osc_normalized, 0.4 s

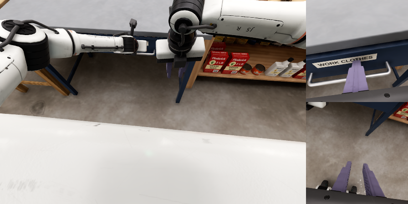R 469 -45 893, 21 -5 -98, 10 -99 7, 32. L 745 151 779, 76 0 -65, 0 -100 0, 0. Base. Head 6 63. Camera 133 6 1296, 45 4 -89, 10 -100 0

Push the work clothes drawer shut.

[0.000, 0.000, 0.000, 0.000, 0.000, 0.000, 0.50, 0.069, 0.004, 0.001, 0.000, 0.000, 0.000, 1.00, 0.000, 0.000, 0.000, 0.000, 0.000]
